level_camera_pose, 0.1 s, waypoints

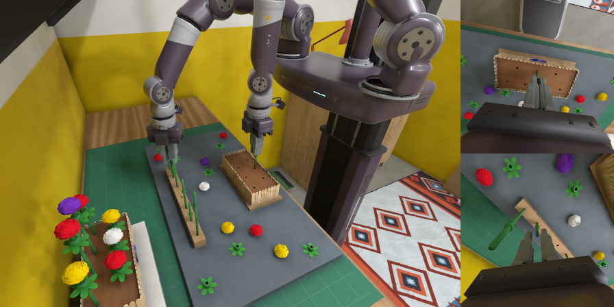R -190 442 613, 0 100 -1, 100 0 -9, 18. L 83 420 630, 1 100 0, 41 0 -91, 5. Base. Camera 564, 0 57 82, 100 0 0
R452611403500600499600500491018 L521605408501600500541500409005 B500500500

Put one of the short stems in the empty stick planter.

R452618403499600500600501491018 L521609408501600500542499409000
